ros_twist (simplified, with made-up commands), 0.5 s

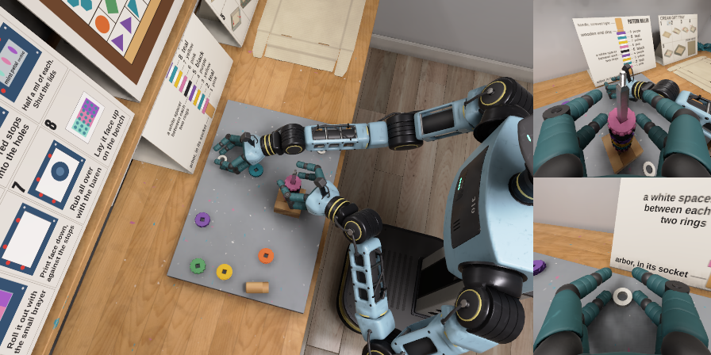R 721 -74 48, 87 32 -37, 34 -94 0, 25, tips 19 -21 131, 19 21 131, -19 23 131, -19 -24 132. L 498 2 205, 80 -46 -38, -50 -87 0, 52, tips 19 34 131, 19 -34 131, -19 -28 130, -19 27 130. Base. Camera 463 433 1264, 9 -37 -93, -97 -26 1

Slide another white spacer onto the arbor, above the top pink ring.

right_twist: {linear: {x: -0.001, y: -0.001, z: 0.006}, angular: {x: 0.00, y: 0.00, z: 0.00}}
right_gripper: {position: 0.017}
right_thumb: {thumb_x: 0.000, thumb_y: 0.002, thumb_z: 0.002}
right_index: {index_x: 0.000, index_y: 0.000, index_z: 0.000}
right_middle: {middle_x: 0.000, middle_y: -0.002, middle_z: 0.001}
right_ring: {ring_x: 0.000, ring_y: 0.001, ring_z: 0.000}
left_twist: {linear: {x: -0.050, y: 0.111, z: -0.020}, angular: {x: 0.00, y: 0.00, z: 0.00}}
left_gripper: {position: 0.054}
left_thumb: {thumb_x: 0.000, thumb_y: 0.000, thumb_z: 0.000}
left_index: {index_x: 0.000, index_y: 0.000, index_z: 0.000}
left_middle: {middle_x: 0.000, middle_y: -0.016, middle_z: 0.003}
left_ring: {ring_x: 0.000, ring_y: 0.017, ring_z: 0.002}
cmd_vel: {linear: {x: 0.000, y: 0.000}, angular: {z: 0.000}}
